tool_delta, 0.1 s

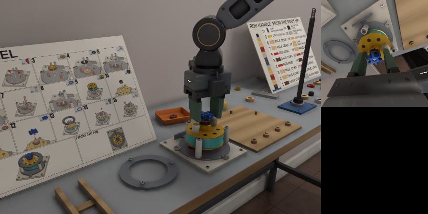R 106 266 638, 0 100 0, 92 0 39, 45. Base. Camera 1119, 0 36 93, 100 1 0

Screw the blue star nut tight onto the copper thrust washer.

R500500500500500489460 B500500500
